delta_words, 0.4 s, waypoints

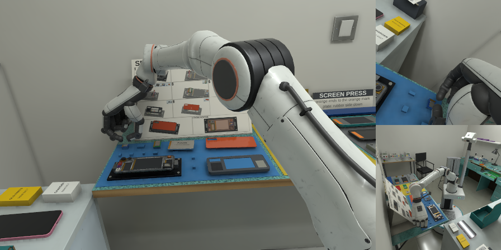R -231 355 731, 1 100 -1, -99 1 11, 0, tips 24 50 155, 26 83 157, 9 61 105, -14 57 94, -31 55 84. Camera 378, -2 39 92, 100 6 0

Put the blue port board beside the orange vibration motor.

R left 1 down 14 near 4 tipaway 0 open 1t500500500m500500500r500500500l500500500
